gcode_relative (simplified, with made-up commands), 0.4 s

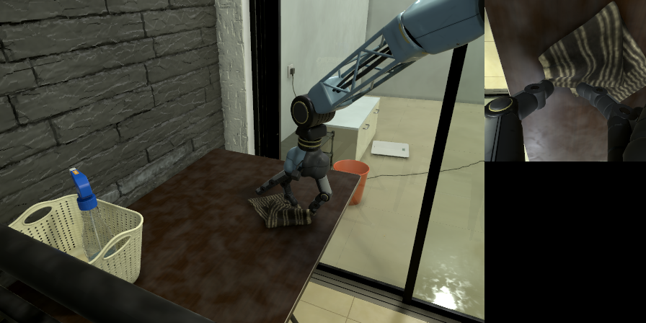R 915 -237 763, 7 -3 -100, 100 -3 7, 33, tips 0 -29 176, 30 125 157, 0 27 178, -30 118 162. Camera 632 565 1299, 46 -78 -43, -87 -49 -5

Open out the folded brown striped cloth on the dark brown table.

G91 G1 X0.9 Y-0.9 Z-11.3 A0.0 B0.1 C0.4 S33.2
